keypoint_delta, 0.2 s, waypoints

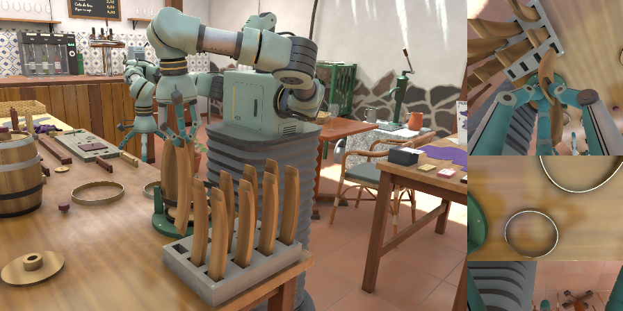R -315 395 1251, 0 100 0, -18 0 98, 142, tips 0 -108 127, 96 55 129, -95 55 129. L -114 209 792, 9 99 7, -77 11 -63, 4, tips 0 14 147, 5 -6 144, -5 -6 144. Base. Camera 545, 1 30 95, 100 -3 0

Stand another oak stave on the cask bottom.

R500500501t500499499i500500500m499500499 L492458520493501495516499490t500476487i481514484m520514484
